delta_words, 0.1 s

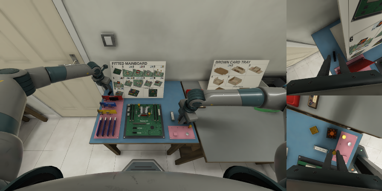R 246 651 292, 0 100 1, 17 1 -99, 17. L -295 666 586, 7 98 20, 94 0 -35, 29. Base. Head 0 52. Camera 723, 0 79 61, 100 0 0

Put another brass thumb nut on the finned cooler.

R left 43 up 10 away 27 ccw 28 close 17 L down 1 B500500500
